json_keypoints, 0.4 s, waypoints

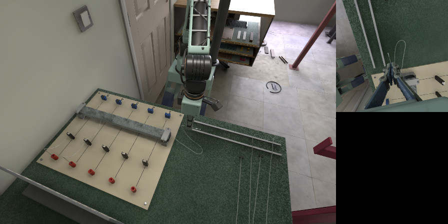R 496 142 87, 0 1 -100, 100 7 0, 0. Base. Camera 873 201 644, -58 -23 -78, -35 94 -2
{"arm": {"points": [496.3, 141.3, 207.1, 486.3, 141.3, 87.1, 506.3, 142.8, 87.1]}, "base": [0.0, 0.0, 0.000]}

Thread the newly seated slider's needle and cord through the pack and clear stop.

{"arm": {"points": [515.1, 44.9, 207.4, 507.0, 50.7, 87.4, 523.5, 39.3, 87.4]}, "base": [0.0, 0.1, 0.000]}
